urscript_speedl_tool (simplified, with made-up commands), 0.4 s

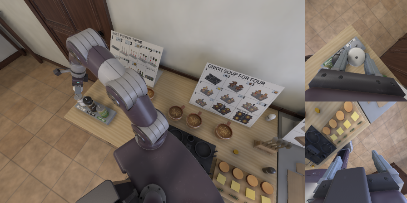R 436 514 -168, 1 100 -1, 57 -1 -82, 94. L -434 622 451, -41 91 -9, -22 0 98, 49. Base. Head 55 60. Camera 1688, 0 87 50, 100 0 0

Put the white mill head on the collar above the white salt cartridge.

right: speedl(in_tool([0.000, -0.001, 0.000, 0.00, 0.00, 0.00]), a=5)
right: rq_move(0)
left: speedl(in_tool([0.027, -0.001, 0.016, 0.00, 0.00, 0.00]), a=5)
left: rq_move(156)
set_base([0.000, 0.000, 0.000])
set_head([0.00, 0.00])
